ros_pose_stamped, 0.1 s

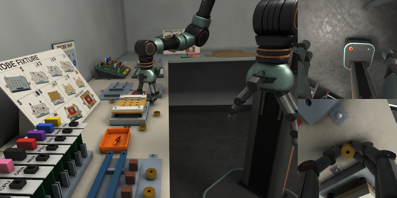R 416 -346 18, 0 0 -100, -23 97 0, 19, tips 0 -19 146, 12 16 147, -12 18 147. L 484 182 114, 0 0 -100, 0 -100 0, 126, tips 0 75 145, 12 -74 147, -12 -74 147. Base. Camera 941 364 348, -56 -75 -35, -79 61 -5
right_pose: {position: {x: 0.4163, y: -0.3461, z: 0.0175}, orientation: {x: -0.116, y: 0.993, z: 0.000, w: 0.000}}
right_gripper: {position: 0.0190}
right_thumb: {thumb_x: 0.0000, thumb_y: -0.0194, thumb_z: 0.1459}
right_index: {index_x: 0.0115, index_y: 0.0159, index_z: 0.1465}
right_middle: {middle_x: -0.0115, middle_y: 0.0176, middle_z: 0.1467}
left_pose: {position: {x: 0.4839, y: 0.1822, z: 0.1139}, orientation: {x: -1.000, y: 0.000, z: 0.001, w: 0.000}}
left_gripper: {position: 0.1261}
left_thumb: {thumb_x: 0.0000, thumb_y: 0.0751, thumb_z: 0.1454}
left_index: {index_x: 0.0115, index_y: -0.0741, index_z: 0.1465}
left_middle: {middle_x: -0.0115, middle_y: -0.0741, middle_z: 0.1465}
base: {forward: 0.0000, left: 0.0000, turn_left: 0.000}

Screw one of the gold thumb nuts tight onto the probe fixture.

right_pose: {position: {x: 0.4162, y: -0.3461, z: 0.0175}, orientation: {x: -0.116, y: 0.993, z: 0.000, w: 0.000}}
right_gripper: {position: 0.0028}
right_thumb: {thumb_x: 0.0000, thumb_y: -0.0124, thumb_z: 0.1428}
right_index: {index_x: 0.0115, index_y: 0.0110, index_z: 0.1445}
right_middle: {middle_x: -0.0115, middle_y: 0.0116, middle_z: 0.1447}
left_pose: {position: {x: 0.4841, y: 0.1823, z: 0.1138}, orientation: {x: -1.000, y: 0.000, z: 0.000, w: 0.000}}
base: {forward: -0.0001, left: 0.0001, turn_left: 0.000}
